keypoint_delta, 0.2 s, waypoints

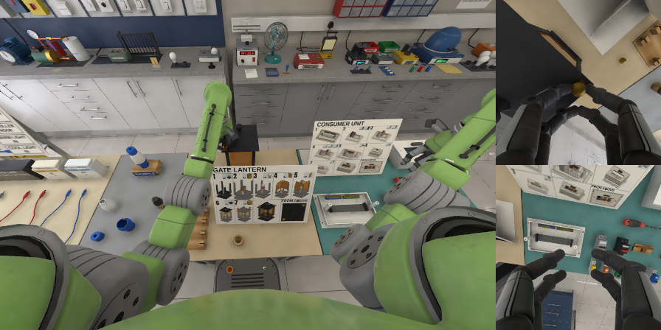R 589 483 322, -1 100 0, 97 0 23, 39, tips 18 -27 147, 18 28 146, -18 28 146, -18 -28 146. L -113 554 481, -7 99 8, -70 1 -71, 16, tips 18 16 146, 18 -16 146, -18 -5 142, -18 5 142. Base. Head -2 56. Camera 795, 0 83 55, 100 0 0

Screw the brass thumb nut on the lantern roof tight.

R500500499496500500505500502m500500500r500501500 L504500501526499537518500479t500481492i500527487m500514493r500486493 B500500500
